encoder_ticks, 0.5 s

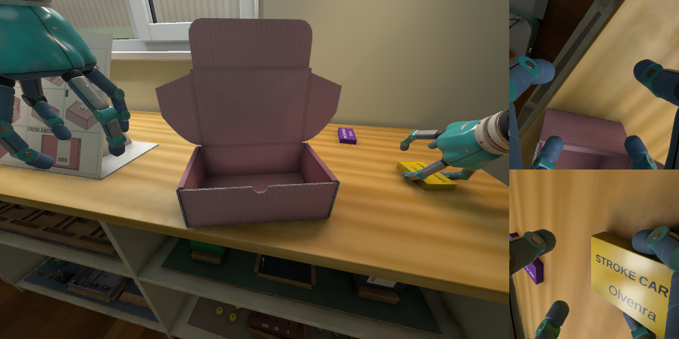R joints 34 71 -49 117 25 -56 -66, 524 -359 35, 72 -2 -69, -47 72 -51, 78, tips 0 -46 124, 45 0 124, 0 45 124, -39 0 123. L joints 74 61 -62 127 84 -93 -30, 390 208 137, 11 2 -99, 35 93 6, 80, tips 0 47 123, 47 0 123, 0 -47 123, -46 0 123. Torso joints 352. Base. Head 0 31. Camera 168 0 225, 86 0 -52, 0 -100 0
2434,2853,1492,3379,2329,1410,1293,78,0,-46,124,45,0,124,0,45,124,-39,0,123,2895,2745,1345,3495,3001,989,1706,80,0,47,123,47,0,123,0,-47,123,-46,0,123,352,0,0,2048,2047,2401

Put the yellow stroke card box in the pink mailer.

2433,2853,1492,3376,2327,1413,1293,108,0,-57,123,64,0,122,0,64,122,-56,0,123,2895,2745,1345,3495,3002,988,1705,80,0,47,123,47,0,123,0,-47,123,-47,0,123,352,0,0,2048,2048,2400
